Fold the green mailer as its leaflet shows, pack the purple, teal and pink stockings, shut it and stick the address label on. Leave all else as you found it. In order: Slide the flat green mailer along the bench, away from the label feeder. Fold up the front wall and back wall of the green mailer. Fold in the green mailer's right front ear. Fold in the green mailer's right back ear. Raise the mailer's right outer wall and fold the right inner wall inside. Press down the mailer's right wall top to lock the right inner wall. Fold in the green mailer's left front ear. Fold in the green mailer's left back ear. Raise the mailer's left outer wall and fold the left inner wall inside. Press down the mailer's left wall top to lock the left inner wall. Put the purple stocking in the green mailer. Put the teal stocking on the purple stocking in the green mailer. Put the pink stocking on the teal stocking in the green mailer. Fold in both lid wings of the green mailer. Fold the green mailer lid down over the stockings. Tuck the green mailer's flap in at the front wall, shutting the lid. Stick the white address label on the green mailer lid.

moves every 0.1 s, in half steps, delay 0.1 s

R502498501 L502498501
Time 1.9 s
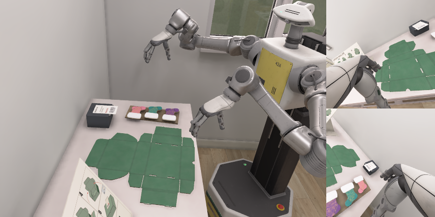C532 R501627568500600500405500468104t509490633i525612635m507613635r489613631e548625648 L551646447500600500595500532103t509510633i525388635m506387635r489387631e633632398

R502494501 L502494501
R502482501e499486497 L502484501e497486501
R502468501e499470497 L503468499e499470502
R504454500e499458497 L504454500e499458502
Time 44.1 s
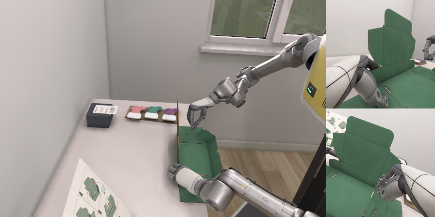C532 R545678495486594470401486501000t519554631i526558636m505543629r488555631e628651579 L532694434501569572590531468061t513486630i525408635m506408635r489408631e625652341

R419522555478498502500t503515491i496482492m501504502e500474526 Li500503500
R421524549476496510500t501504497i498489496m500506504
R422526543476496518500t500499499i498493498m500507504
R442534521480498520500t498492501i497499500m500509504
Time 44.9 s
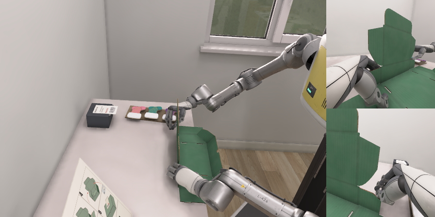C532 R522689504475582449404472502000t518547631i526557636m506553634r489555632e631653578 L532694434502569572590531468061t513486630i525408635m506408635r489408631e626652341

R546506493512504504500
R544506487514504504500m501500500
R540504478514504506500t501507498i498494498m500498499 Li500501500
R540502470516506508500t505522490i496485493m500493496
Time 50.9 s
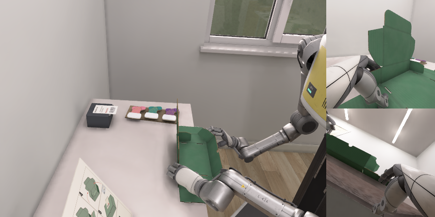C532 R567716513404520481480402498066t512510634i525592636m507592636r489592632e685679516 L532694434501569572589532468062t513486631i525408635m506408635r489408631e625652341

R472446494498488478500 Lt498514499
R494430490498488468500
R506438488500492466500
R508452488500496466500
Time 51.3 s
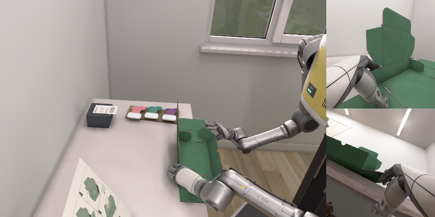C532 R564706511410536474464407497065t512510634i525592636m507591636r489592632e692678519 L532694434501569572589532468061t513486630i525408635m506408635r489408631e626652342

R506458488502496466500
R504464488502496466500 Li500502501
R504474492500498470500
R504482494500500474500i501502500
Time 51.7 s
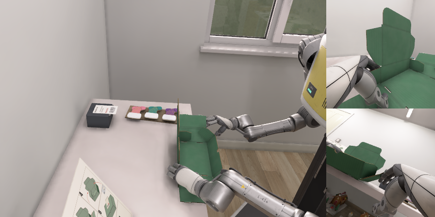C532 R566698508424559472440420496065t512510634i524590636m507592636r489592632e702674528 L532694434501569572589532468061t513486629i525408636m506408635r489408631e626652341

R502484492502498474500
R500484492502498474500i501503500
R500484492500498474500 Li500503500
R500486492500502474500i500502499
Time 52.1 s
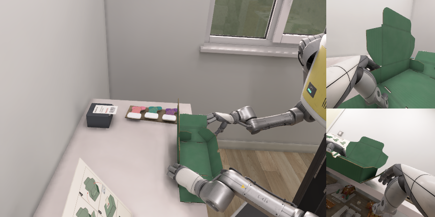C532 R567696507436571472427432495065t512510634i525591636m507592636r489592632e702673536 L532694434501569572589532468061t513486629i525408636m506408635r489408631e626652342

R500488488502508476500
R500488486504512476500 Li500503499
R500486486504512476500
R500486484502512476500
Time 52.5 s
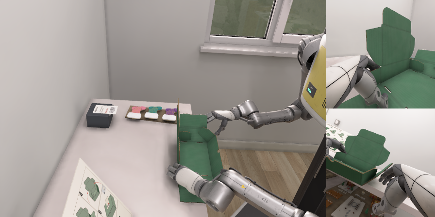C532 R568693505448582476416446499066t512510634i525592635m507592636r489592632e699673540 L532694434501569572589532468061t513486629i525408635m506408635r489408631e625652341

R500488486502514476500e470512490
R500490484504518480500e468514480
R496490480504526484500i500500501e473516452
R494490476502534488500e475516428
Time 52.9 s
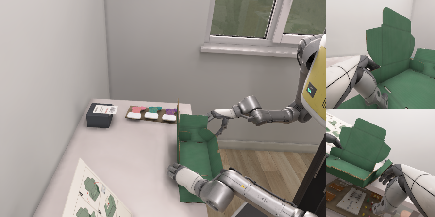C532 R569691502459589483409460510066t512510634i525593635m507592636r489592632e693676537 L532694434501569572589532468061t513486629i525408635m506408635r489408631e625652342

R492492474502536492500e473514426
R492492474504536492500e467514432
R492492474504536490500e461512438
R492492474504536492500i500499500e455508449
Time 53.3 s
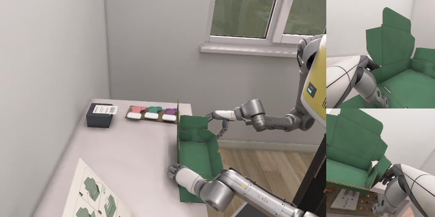C532 R568689498462592494412466533066t512510634i525592636m507592636r489592632e688679523 L532694434501569572589532468061t513486629i525408635m506408635r489408631e625652342

R492498472504536494500e452508461 Li500503501
R494502472504538496500e446508471
R494502472504538496500i501500499e438506475
R492500476504530498500e442504483
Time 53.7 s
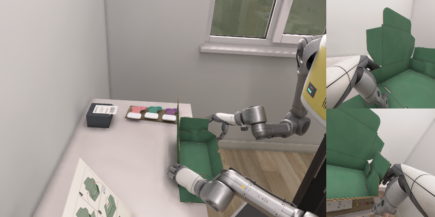C532 R568688493465593506424468556065t512510634i525591636m507592636r489592632e678681514 L532694434501569572589532468061t513486629i525408636m506408635r489408631e625652342

R490500484504514498500e458502496
R482500494498498494500e458502514
R466498500490486486500e440502529
R452494503486480480500e424500535 Li500503499
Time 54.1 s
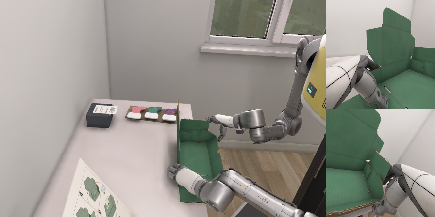C532 R565688490468594508427470562066t512510634i525591635m507592636r489592632e668681514 L532694434501569572589532468061t513486629i525408636m506408635r489408631e626652342

R448492503486478478500e416494539
R460492502490484482500i499500501e432492533
R480494500494492490500t500503501
hold
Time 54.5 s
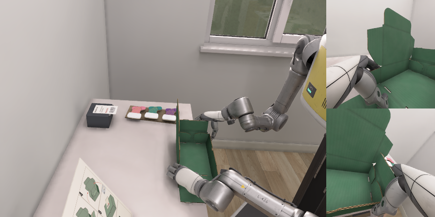C532 R557686490481598496417486554069t511507634i525592635m507592636r489592632e653681522 L532694434501569572589532468061t513486629i524409635m506408635r489408631e626652342

R498500498500500500500r500499500
Rt500502500r500495500
R498498500504498506500e500500518 L504524502i501503500
R500496498508494518500r500496500e508498538 L504528502
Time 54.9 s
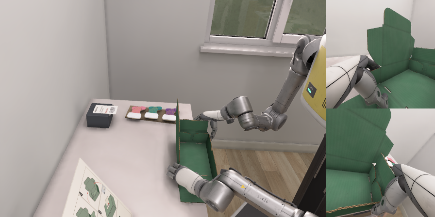C532 R557686490481598496417486553069t511507634i524592636m507592636r489589632e652681522 L532694434501569572589532468061t513486629i524409635m506408635r489408631e626652342

R502494498510492526500
R502494498512492528500 L504528502
R502494498512492528500 Li500502501
R500494496512492528500e518496542
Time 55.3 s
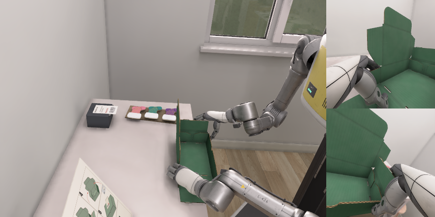C532 R557684490461592503419464546070t511506634i524592636m507592636r489587632e657680531 L532694434501569572590532469061t513486629i525408635m506408635r489408631e625652342

R500496496510486522500
R498500496510480512500
R496500496508476506500
R496500494508474504500
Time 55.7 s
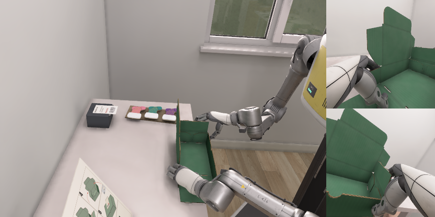C532 R557683489451587505419452534070t511506634i524592636m507592636r489587632e658679538 L532694434501569572590532469061t513486629i525408636m506408635r489408631e625652342

R496502492508474500500
R492504490510478494500
R492504490512482490500
R490506488514482486500e464492518 Li500503499
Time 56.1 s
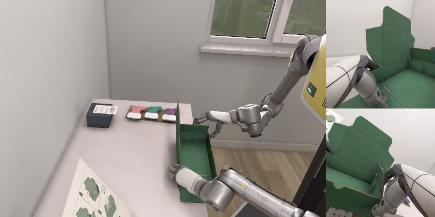C532 R556683489451587503415451518070t511506634i521593635m506592636r489587632e657677546 L532694434501569572589532468061t513486629i525408636m506408635r489408631e625652342

R490506486514480484500e458490518
R492506484516480484500e460490514
R492508486516482486500m500499500e464490512
R494508488516482486500i503497500
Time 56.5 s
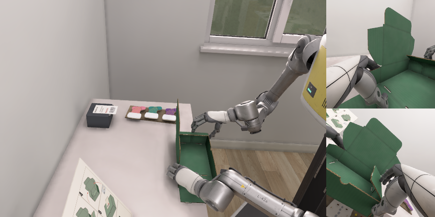C532 R556684487459591508409459501071t511506634i522594636m506592636r489587632e648675550 L532694434501569572589531468061t513486629i525408635m506408635r489408631e625652342

R494508488516482486500
R494508486520482486500 Li501504500
R496510486522482486500
R496510488522482486500
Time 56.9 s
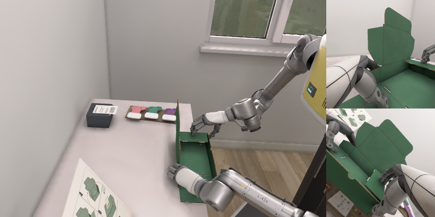C532 R555684485465593514407467487071t511506634i524593635m506592635r489587632e643673551 L532694434501569572589531468061t513486629i525408635m506408635r489408631e625652342

R496510488522482486500
R498512490522482488500
R498510490520484490500 Li500504501
R500510490520484490500
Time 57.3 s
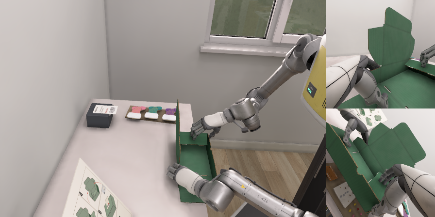C532 R556686484470592525407478470070t511506634i525592636m506592635r489587632e635671551 L532694434501569572590531468061t513486629i525408635m506408635r489408631e625652342

R500510492516482486500e466486504
R498510494508482482500e468484510
R498510494504484478500e472484508 Li499504500
R498510496502484474500
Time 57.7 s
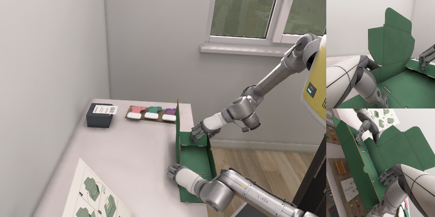C532 R556687482475592530410490457070t511506634i525592636m506592635r489587632e629668552 L532694434501569572590531469061t513486629i525408636m506408635r489408631e625653342

R498508498502488478500
hold
Li500504499
hold
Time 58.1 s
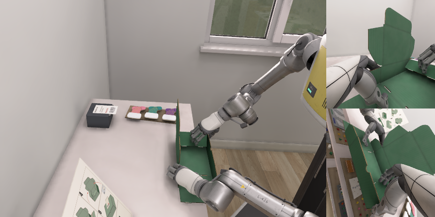C532 R557688482483594530413500451069t511506634i525592636m506592635r488587631e625666553 L532694434501569572589532468061t513486629i525408635m506408635r489408631e625652342

hold
R502508506494496488500t500507500i500498500m500498500
R508512510490490476500t501510500i500496500
R512512512490488472500t500508500
R512512514490486472500i500497500m500498500r500495500
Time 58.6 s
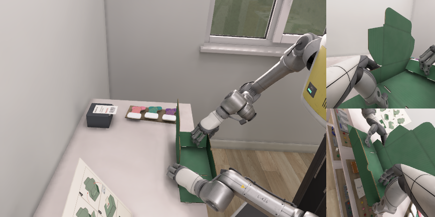C532 R558689482491596525416506446060t512513634i525589636m506590635r489590631e625665555 L532694434501569572589531468061t513486629i525408635m506408635r489408631e625652342

R508508516490478476500t499499500i500502500m500502500r500504500 L504528502
R502506518490470482500t499495500i500504500r500503500
R500506520490466484500t499494500i500505500m500504500r500505500
R496504518490466484500
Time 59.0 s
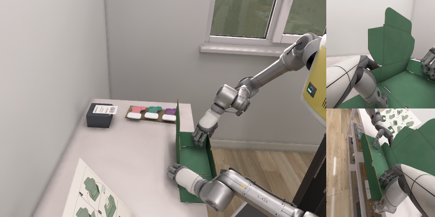C532 R560690485501598518429513431063t512512634i525591636m506592635r489594631e624660563 L532694434501569572590531468061t513486629i525409635m506408635r489408631e625652342

R488504514492468488500i500502500
R480502510496470492500 Li501504501
R476502508500470494500r499499500
R474502506500470494500i500499500m500498500r499500500
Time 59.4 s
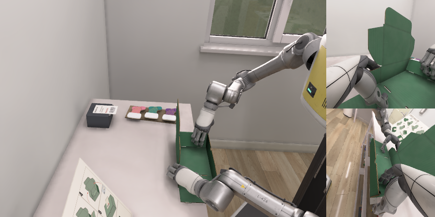C532 R558690488504599515452515414068t512509634i525593636m506593635r489596631e618651571 L532694434501569572590531468061t513486629i525408636m506408635r489408631e625652342

R476500502500474494500t501503500i500496500m500495500
R480496500502478496500m500499500
R482494498502480498500i500495500m500501500
R484494496502482498500t501503500i500495500
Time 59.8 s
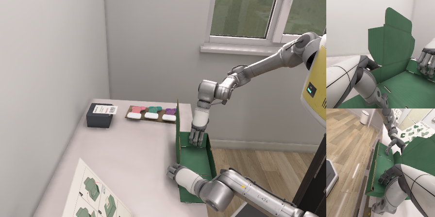C532 R554690488504599516467517407063t512511634i525590636m507592635r488596631e612647571 L532694434501569572590531469061t513486629i525409636m506408635r489408631e625652342

R484494496502482498500t501503500i500495500 Li500503499
R484496496502480498500t501503500i500495500
R484496496502480498500t501503500i500499500 Li499503499
R484494496502482498500t501503500i500501500
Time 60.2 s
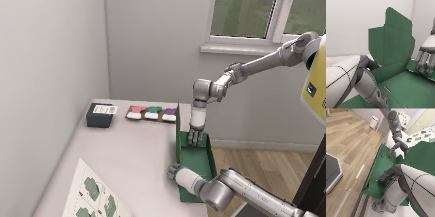C532 R551689487503598518481518404058t513515634i525585636m507593635r488596631e607643570 L532694434501569572590531469061t513486629i525409635m506408635r489408631e625652342

R484494496502482498500t501504500i500501500
R484494496500482500500
R490498496500488500500t501504500
R494500498
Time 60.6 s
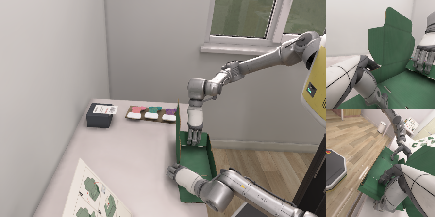C532 R548687487501598519494519402055t513519634i525586636m507593635r488596631e602639569 L532694434501569572590531468061t513486629i525409635m506408635r489408631e625652342

Rt501503500 Li500502501
R498502498t500503500
Rt501503500
hold
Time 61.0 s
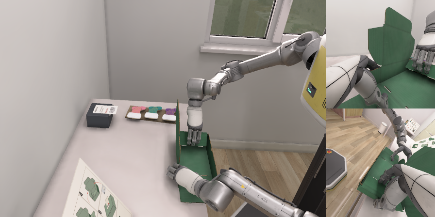C532 R548687487501598519495519402051t514522634i525586636m507593635r488596631e601639568 L532694434501569572590531468061t513486629i525408636m506408635r489408631e625652342

Rt500503500
hold
Rt500503500
Rt500507498i499495499m500497499r500499500
Rt502523493i499485498m500492499r500496500 Li501502500
Rt504538485i498476495m500488498r500494500
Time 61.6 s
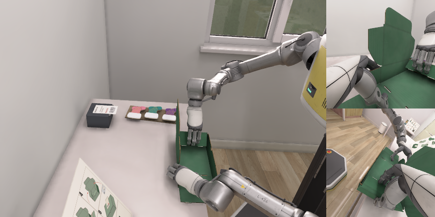C532 R548687487501598519495519402040t515529633i525581635m507590635r488595631e601639568 L532694434501569572590531468061t513486629i525408636m506408635r489408631e625652342

R500500498t504538484i498478495m500489499r500493500
R502500494t504539482i499482495m500489498r500493500
Rt504537483m500492499r500493500 Li500502499
Rt504537482i499487496m500493498r500493499
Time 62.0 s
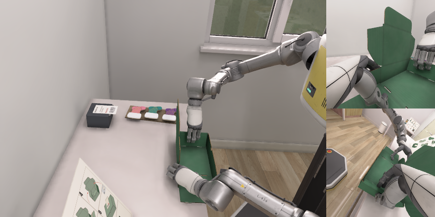C532 R548687489501598519494519402017t517538632i524566632m507575633r488585631e601638569 L532694434501570572590531468061t513486629i525409635m506408635r489408631e625652341

Rt504537482m500496499r500494499
Rt504535482i499487495r500494499
Rt504535482i499487495r500495500
Rt504535482m500500501r500496500
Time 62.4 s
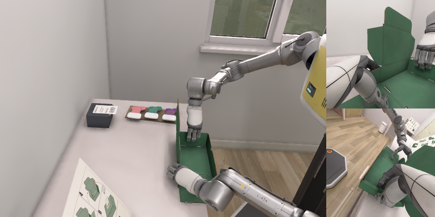C532 R548687489501598519494519402014t517538632i524565633m507571632r488578630e601638569 L532694434502570572589531468061t513486629i525409635m506408635r489408631e625652341

Rt504535482r500496500
Rt504535482r500496500 Li500502501
Rt504535482r500496500
Rt504535482r500496500
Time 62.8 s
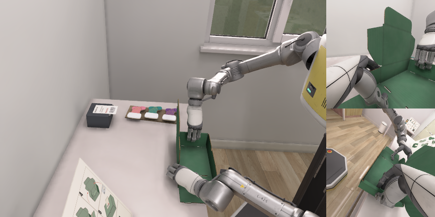C532 R548687488501598519494519402014t517538632i524565632m507572633r489572630e601638569 L532694434501570572589531468061t513486629i525409636m506408635r489408631e625652341

R500500488t504535482
Rt504535482r500503501
R500502490t504535482r500505501
R500504492t504535482
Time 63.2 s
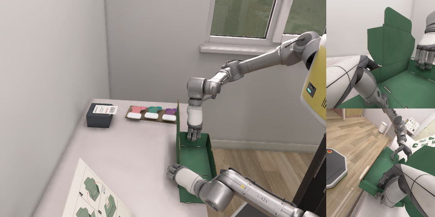C532 R548687489501598519494519402013t517539632i524565633m507572633r489573631e602638569 L532694434501570572589532468061t513486629i525409636m506408635r489408631e625652341

R500506494t504534482r500499500
R500508496t504534483r500495499
R500510498t504534483i499486495r500496499
R500512498t504533483r500502500
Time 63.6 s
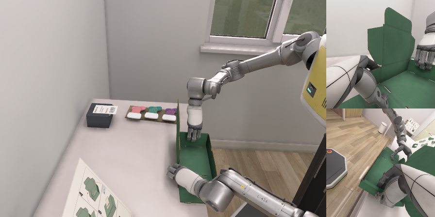C532 R548687489501598518494518402013t517540632i524566633m507572633r489571631e602638570 L532694433501570572589532468061t513485629i525408636m506408635r489408631e625652341

R500514500t503532483r500505501 Li500502499
R500516502t503532483r500503501
R500520504t503532483r500497499
R500522506t504533483i498485495r500495499
